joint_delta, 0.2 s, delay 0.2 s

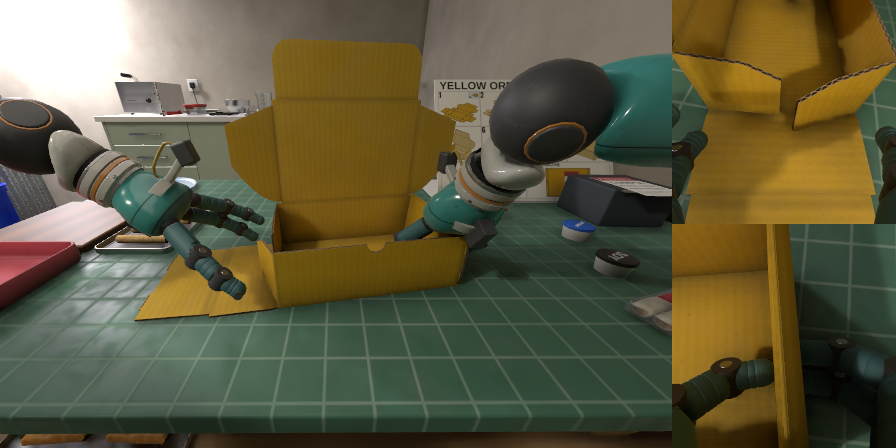R joints 68 55 -61 116 35 -76 159, 529 -141 12, 54 7 -84, 15 -99 1, 10, tips 0 -14 126, 12 13 130, -12 14 130. L joints 58 67 -51 102 113 -43 33, 487 121 39, 11 -77 -63, -99 -15 1, 126, tips 0 78 144, 12 -82 142, -12 -67 147. Torso joints 431. Base. Head 0 26. Camera 194 0 218, 90 0 -43, 0 -100 0

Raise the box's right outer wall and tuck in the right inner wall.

R452481526485445516479494t500503501i500497500m500496498 L484518517498526486471486t500482502i500496497m500520500 B500500500 E501500
